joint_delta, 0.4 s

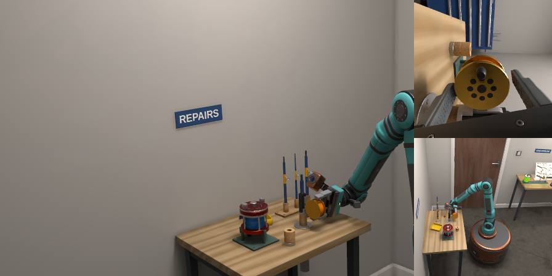R joints 12 7 134 72 105 -68, 508 117 90, -20 98 0, -25 -5 97, 84. Base. Camera -817 1087 722, 91 -37 -20, -40 -92 -8

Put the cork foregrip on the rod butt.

R537460419374511494492 B500500500
